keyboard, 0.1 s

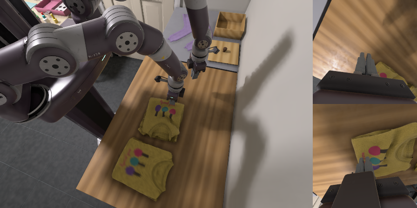R 39 658 376, -6 100 -3, -31 -5 -95, 7. L 158 605 499, 1 100 0, 19 0 -98, 7. Base. Camera 728, -6 87 48, 100 7 0

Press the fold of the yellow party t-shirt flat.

R> a1 f7 s2 q1 z2
